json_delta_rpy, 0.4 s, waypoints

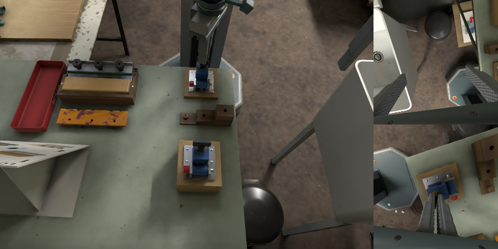R 412 -4 907, 0 0 -100, 93 -38 0, 6. L 572 337 1095, 0 0 -100, 0 -100 0, 128. Base. Camera 938 -27 1451, -48 -1 -88, -9 100 4

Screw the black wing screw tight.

{"right": {"position": {"x": 0.1, "y": -0.2, "z": -0.6}, "rotation": {"roll": -0.1, "pitch": 0.0, "yaw": -60.0}, "grip": 0.00}, "left": {"position": {"x": 0.2, "y": -0.1, "z": 0.0}}}
